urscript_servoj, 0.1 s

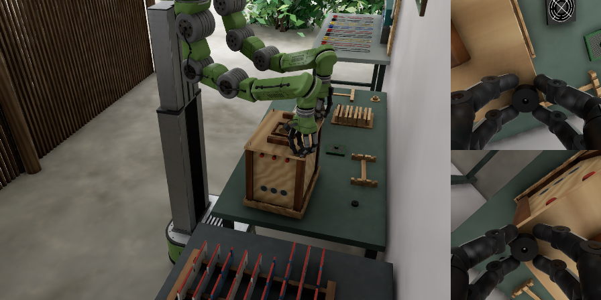R joints 18 -1 70 38 128 137 -32, 529 -342 308, 0 0 -100, -79 61 1, 13, tips 18 -15 147, 18 14 147, -18 15 147, -18 -14 146. L joints -27 23 36 53 123 144 35, 550 -43 309, 0 0 -100, 43 91 0, 13, tips 18 15 147, 18 -15 147, -18 -15 147, -18 15 146. Torso joints 833. Base. Camera 691 -1559 1085, -30 79 -54, 94 33 -4
servoj([0.3109, -0.0160, 1.2225, 0.6673, 2.2354, 2.3956, -0.5595]) # right
rq_move(229) # right
set_thumb([0.018, -0.015, 0.147]) # right
set_index([0.018, 0.014, 0.147]) # right
set_middle([-0.018, 0.015, 0.147]) # right
set_ring([-0.018, -0.014, 0.146]) # right
servoj([-0.4734, 0.3962, 0.6223, 0.9175, 2.1495, 2.5113, 0.6122]) # left
rq_move(228) # left
set_thumb([0.018, 0.015, 0.147]) # left
set_index([0.018, -0.015, 0.147]) # left
set_middle([-0.018, -0.015, 0.147]) # left
set_ring([-0.018, 0.015, 0.146]) # left
set_torso([0.833])
set_base([0.000, 0.000, 0.0000])

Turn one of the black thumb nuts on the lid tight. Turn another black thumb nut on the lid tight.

servoj([0.3131, -0.0419, 1.2963, 0.5920, 2.2824, 2.3327, -1.0273]) # right
rq_move(228) # right
set_index([0.018, 0.015, 0.146]) # right
set_middle([-0.018, 0.015, 0.146]) # right
set_ring([-0.018, -0.015, 0.147]) # right
servoj([-0.4739, 0.4308, 0.5314, 0.9961, 2.1087, 2.5627, 1.0820]) # left
rq_move(227) # left
set_thumb([0.018, 0.015, 0.146]) # left
set_middle([-0.018, -0.015, 0.146]) # left
set_ring([-0.018, 0.016, 0.146]) # left
set_base([0.000, 0.000, -0.0001])
